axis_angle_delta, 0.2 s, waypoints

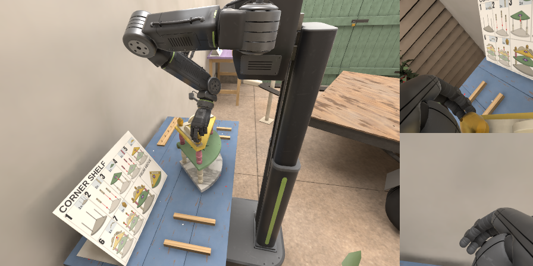R 421 -381 471, 14 52 -85, 96 -26 0, 30, tips 13 18 104, 17 61 105, 3 60 105, -10 61 102, -24 62 92. L 248 124 285, -1 0 -100, -20 -98 0, 21, tips 13 -22 104, 20 -56 106, 5 -56 105, -8 -36 47, -18 -35 43. Base. Camera 87 742 729, 20 -81 -55, -98 -21 -4

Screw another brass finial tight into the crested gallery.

right position: 0.0 0.0 0.0; rotation: -0.98 -0.17 0.12 0.1; gripper: 3.1; thumb: 0.0 0.0 0.0; index: 0.0 0.0 0.0; middle: 0.0 -0.1 0.0; ring: 0.0 -0.1 0.0; little: 0.0 0.0 0.0
left position: 0.0 -0.1 0.0; rotation: 0.02 0.01 1.00 4.3; gripper: 0.7; thumb: 0.0 -0.1 0.0; index: 0.1 0.1 0.0; ring: 0.0 0.0 0.0; little: 0.0 0.0 0.0
base: 0.0 0.0 0.0
